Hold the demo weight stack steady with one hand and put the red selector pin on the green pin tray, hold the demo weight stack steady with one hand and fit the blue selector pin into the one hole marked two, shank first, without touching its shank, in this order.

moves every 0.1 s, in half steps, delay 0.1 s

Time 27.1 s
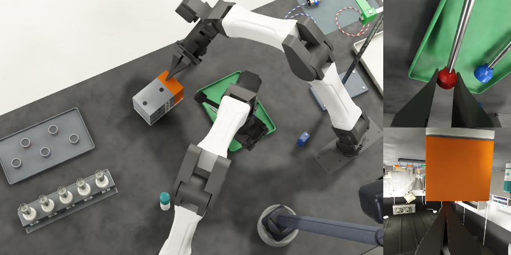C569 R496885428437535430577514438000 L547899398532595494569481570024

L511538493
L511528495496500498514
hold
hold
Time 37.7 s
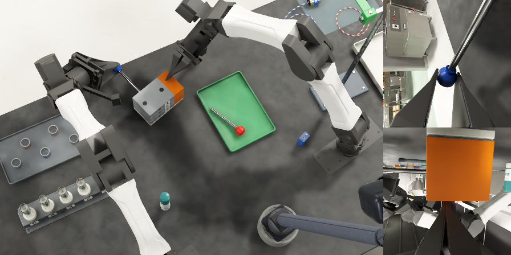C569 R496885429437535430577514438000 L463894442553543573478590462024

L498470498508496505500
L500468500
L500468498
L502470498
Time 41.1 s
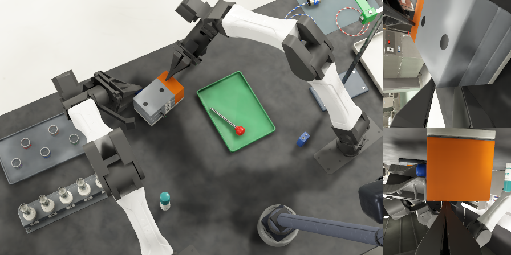C569 R496885429437535430577514438000 L479894425566544561475589462025

L523478494
hold
L525480493
L527480491
hold
L525482491
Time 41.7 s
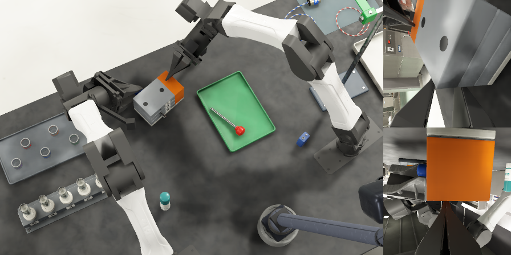C569 R496885429437535430577514438000 L479894425565544561476589462025

hold
hold
R547624507499510452500 L521482492
L519482494498504496513
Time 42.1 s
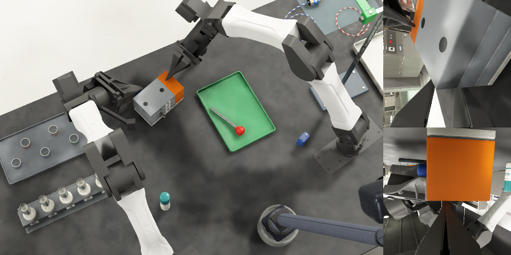C569 R496885429437535430577514438000 L479894425565544562475589463025

hold
hold
L515482496
R546620507
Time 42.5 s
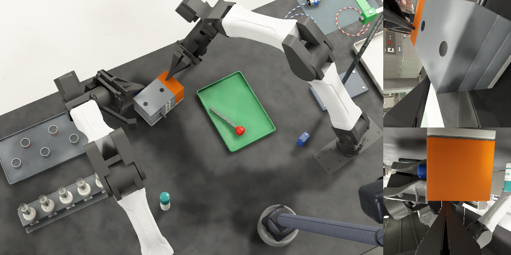C569 R496885429437535430577514438000 L480894425566544561476589462038

R536602506498508460500 L506482499502502498500
R526580505497508470500 L500478500504500500500
R516560504496506477500 L485466488504502498500
R510538503496504485500 L471450473506504499522
R504516500495504491500 L456432459504504496500
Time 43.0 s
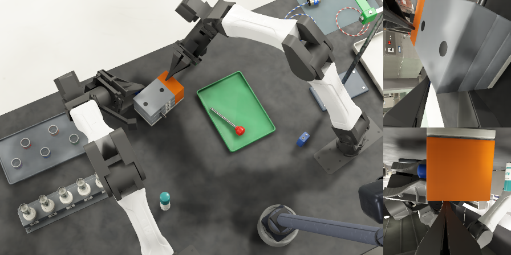C569 R495885429437534430577513437000 L479894424566544561475589462044

R502490500496502496500 L447414450502504496500
R508456497496502496500 L433408450500502496500
R517426496 L430406456
R528412503495500493500 L439414471504502498500
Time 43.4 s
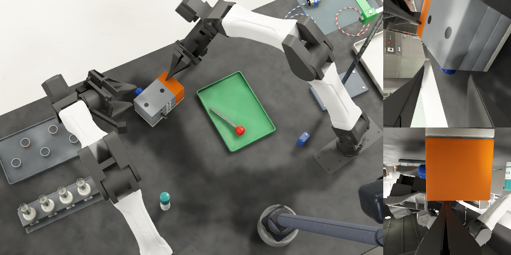C569 R496884428438533429577511437000 L471888419566544561477589461060

R534406516494500495538 L450432482504502498515
R532410534498502500500 L469458489502502496500
R529424545502502504540
R524448539500502504540
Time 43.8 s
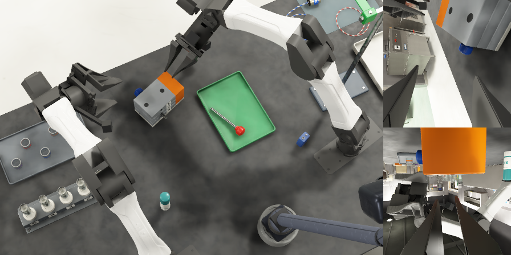C569 R498874431437534430577510437040 L464879418564544563474590464075

R517470524498502502535
hold
hold
hold
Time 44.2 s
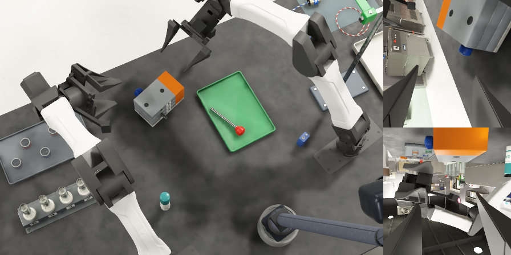C569 R500870434436534431576512436075 L465879417565544562475589462075

R502508498496498500500
R500506500
hold
hold
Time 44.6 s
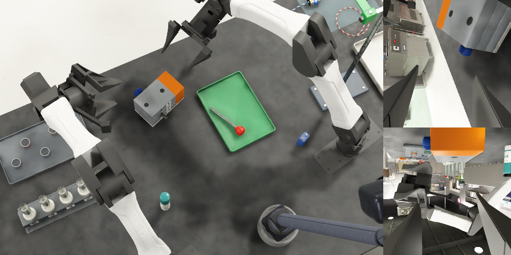C569 R500870434437534431576511436075 L465879417565544562475589462075

R498506502
hold
hold
hold
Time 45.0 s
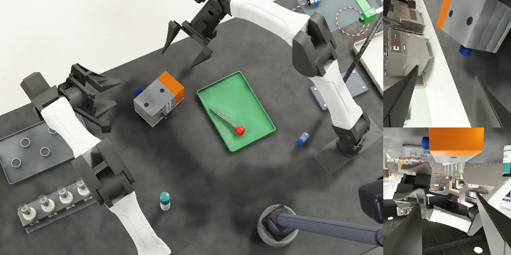C569 R501870434437534431576511436075 L465879417565544562475589462075

hold
hold
hold
hold
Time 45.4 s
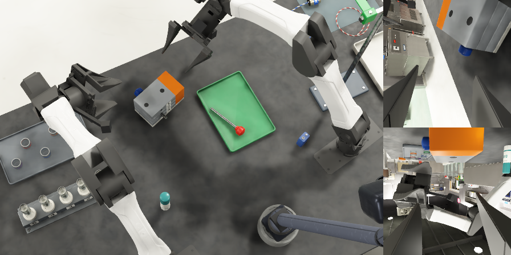C569 R501870434437534431576511436075 L465879417565544562475589462075

done
